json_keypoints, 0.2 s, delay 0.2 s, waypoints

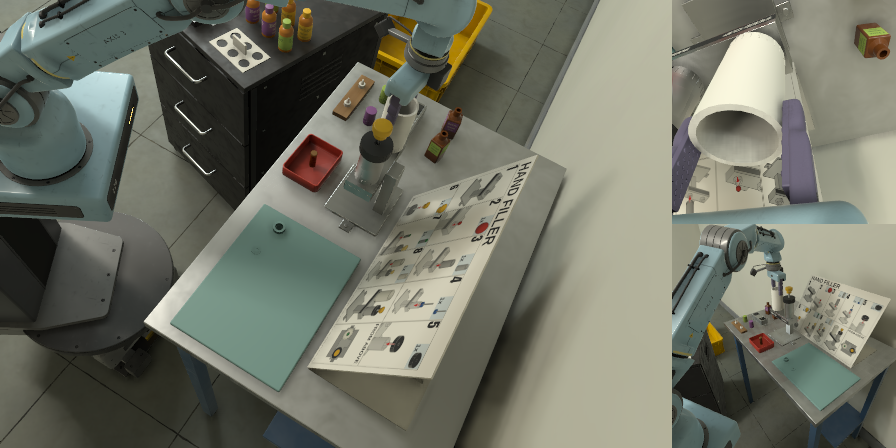R 713 16 1037, 0 1 -100, 60 80 1, 55. Base. Camera 480 -621 1689, 13 50 -86, 99 -2 14
{"arm": {"points": [712.7, 15.3, 1157.4, 690.2, -13.7, 1037.2, 735.4, 46.1, 1037.7]}, "base": [0.0, 0.0, 0.000]}

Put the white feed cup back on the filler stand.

{"arm": {"points": [723.0, -6.9, 1156.3, 691.8, -5.3, 1036.1, 755.8, -5.1, 1036.5]}, "base": [-0.4, 0.2, 0.000]}
